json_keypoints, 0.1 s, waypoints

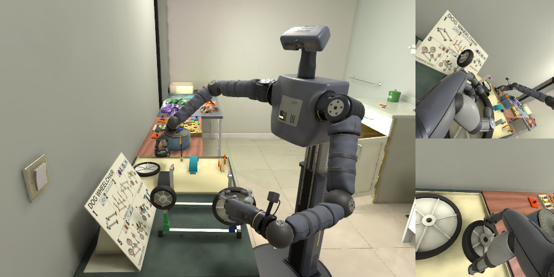R 520 -593 876, 2 10 -99, 36 -93 -9, 94, tips 15 -7 124, 24 104 125, 6 98 126, -10 42 56, -22 42 51. L 501 196 1044, -45 -89 1, -89 45 1, 19, tips 17 -23 106, 17 -70 108, 6 -44 75, -10 -41 66, -22 -39 60. Base. Camera 939 869 1523, -41 -84 -35, -90 44 1
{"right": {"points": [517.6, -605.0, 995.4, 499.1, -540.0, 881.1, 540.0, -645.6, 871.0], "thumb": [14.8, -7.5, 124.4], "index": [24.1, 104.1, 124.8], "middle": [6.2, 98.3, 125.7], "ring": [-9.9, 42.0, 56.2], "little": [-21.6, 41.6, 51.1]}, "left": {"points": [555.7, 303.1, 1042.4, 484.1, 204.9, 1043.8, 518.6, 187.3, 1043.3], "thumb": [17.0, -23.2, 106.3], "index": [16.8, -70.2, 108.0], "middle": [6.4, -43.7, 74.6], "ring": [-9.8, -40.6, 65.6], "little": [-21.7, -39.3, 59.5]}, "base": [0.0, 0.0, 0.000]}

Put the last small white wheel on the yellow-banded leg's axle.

{"right": {"points": [518.9, -585.6, 1004.3, 509.5, -510.0, 899.3, 541.4, -600.6, 877.4], "thumb": [15.8, 12.1, 127.5], "index": [23.2, 95.0, 127.6], "middle": [6.2, 90.1, 125.6], "ring": [-10.4, 41.6, 56.7], "little": [-21.0, 40.7, 51.7]}, "left": {"points": [555.7, 303.2, 1042.4, 483.6, 205.3, 1043.9, 518.7, 187.4, 1043.4], "thumb": [16.8, -23.6, 106.5], "index": [17.1, -70.6, 108.1], "middle": [6.5, -43.7, 74.8], "little": [-21.5, -39.2, 59.6]}}
